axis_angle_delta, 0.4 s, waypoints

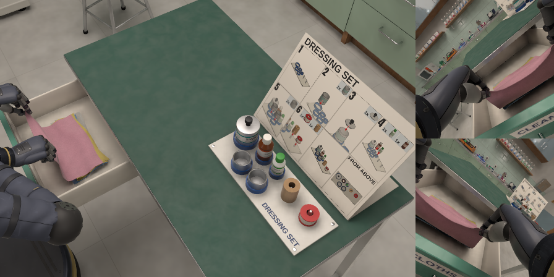R 372 -52 817, 35 0 -93, 93 0 35, 0, tips 14 40 125, 17 51 125, 6 45 63, -10 43 56, -22 42 51. L 387 145 818, 35 -6 -94, -92 16 -35, 0, tips 14 -40 125, 17 -51 126, 6 -45 63, -10 -43 56, -22 -42 51. Base. Camera 305 -891 1895, 35 46 -82, 79 -61 0

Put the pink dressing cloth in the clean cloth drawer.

right position: 7.6 -0.7 -5.0; rotation: -0.01 1.00 0.01 23.0; thumb: 0.3 2.0 -0.8; index: 0.4 -1.8 -0.8; middle: 0.0 0.0 0.0; ring: -0.1 0.0 0.0; little: 0.0 0.0 0.0
left position: 6.7 -0.5 -5.3; rotation: 0.19 0.98 0.00 23.0; thumb: 0.3 -2.1 -0.8; index: 0.3 2.0 -0.9; middle: 0.0 0.1 0.0; ring: 0.0 0.0 0.0; little: 0.0 0.0 0.0
base: 0.0 0.0 0.0
